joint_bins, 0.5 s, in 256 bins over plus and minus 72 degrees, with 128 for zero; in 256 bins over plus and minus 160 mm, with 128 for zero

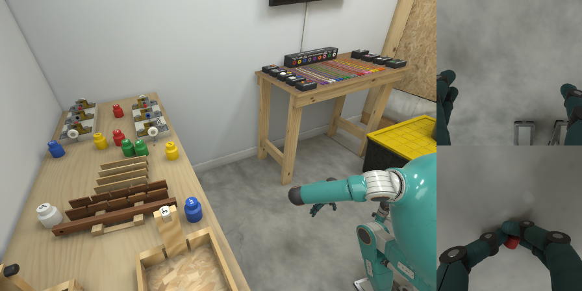R joints 61 36 -68 63 -144 45 99, 381 -209 21, 0 0 -100, -74 68 0, 1, tips 0 -9 143, 12 -1 140, -12 18 148. L joints 71 61 -63 115 -133 76 -17, 423 192 265, 1 1 -100, 0 -100 -1, 126, tips 0 74 146, 12 -74 147, -12 -74 147. Torso joints 90. Base. Camera -367 912 1443, 81 -11 -57, -18 -98 -7

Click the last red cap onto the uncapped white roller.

130 151 133 179 130 158 142 0 128 127 128 128 128 129 128 126 127 128 128 128 128 128 128 128 255 128 128 128 128 128 128 128 128 128 128 128 128 128
